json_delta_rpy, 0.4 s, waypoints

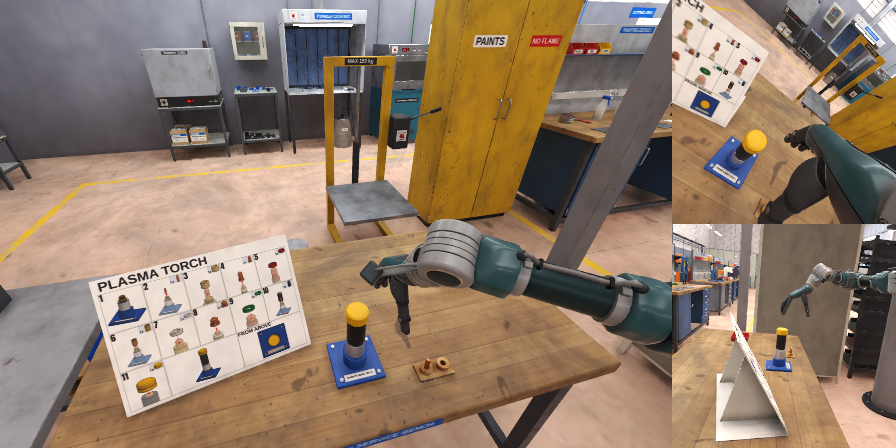R 502 -239 254, 0 0 -100, 100 0 0, 96, tips 15 -12 123, 21 106 124, 4 106 125, -13 107 122, -28 104 102. Base. Head -15 32. Camera 139 -29 688, 82 -22 -53, -27 -96 0

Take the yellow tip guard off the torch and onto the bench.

{"arm": {"position": {"x": -0.5, "y": -1.9, "z": 0.0}, "rotation": {"roll": 0.2, "pitch": -0.1, "yaw": -0.3}}, "base": {"forward": 61.6, "left": 57.3, "turn_left": -1.8}}
